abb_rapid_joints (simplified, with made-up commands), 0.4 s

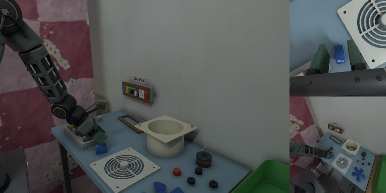R joints -24 18 139 -113 27 -33, 446 90 874, 63 -17 -75, -25 -97 1, 39. Torso joints 462. Base. Camera 207 -607 1242, 52 81 -27, 84 -54 -1
MoveAbsJ [-24.5,17.9,139.5,-113.1,27.0,-33.2], v10, fine, tool0;
g_MoveTo 39.0;
Set_torso [462.2];
Set_base [0.0,0.0,0.0];

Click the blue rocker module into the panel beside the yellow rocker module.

MoveAbsJ [-24.5,21.7,139.3,-120.2,29.0,-25.7], v80, fine, tool0;
g_MoveTo 31.0;
